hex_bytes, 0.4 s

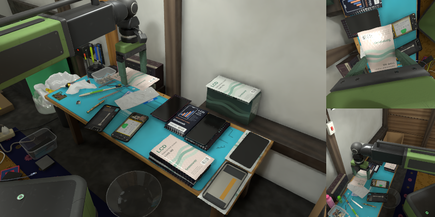R -127 493 862, 0 100 -1, -61 -1 -79, 98. Camera 635, -2 61 80, 100 3 0

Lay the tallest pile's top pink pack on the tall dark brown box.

4F74717FD8157FC7A3215
